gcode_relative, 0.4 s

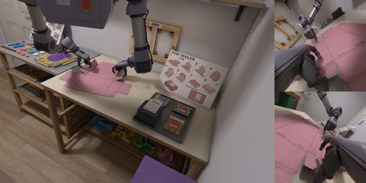R 353 -159 40, 5 16 -99, 27 95 16, 39, tips 15 9 115, 24 82 116, 5 44 74, -11 40 66, -27 38 60. L 410 115 41, -2 -16 -99, 13 98 -16, 41, tips 15 -7 116, 24 -83 116, 5 -43 74, -11 -40 66, -27 -38 59. Base. Camera -785 -241 676, 82 -6 -56, 1 -99 12

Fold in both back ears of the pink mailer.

T1 G91 G1 X6.0 Y28.8 Z24.6 A0.0 B0.0 C0.0 S27.4
T1 M100 (thumb) -0.1 0.5 -1.0
T2 G91 G1 X-6.5 Y-29.1 Z25.4 A0.0 B0.0 C0.0 S28.3
T2 M100 (thumb) 0.0 -2.7 -0.9
